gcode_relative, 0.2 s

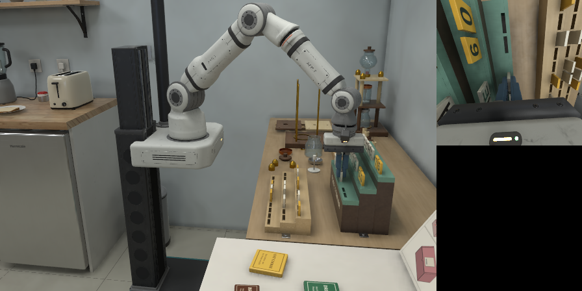R 605 -252 123, 1 0 -100, -100 0 -1, 5. Base. Camera 445 -1396 577, -18 93 -31, 98 18 -3

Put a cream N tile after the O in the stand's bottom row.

G91 G1 X0.3 Y0.2 Z-0.4 A0.0 B0.0 C0.0 S18.0
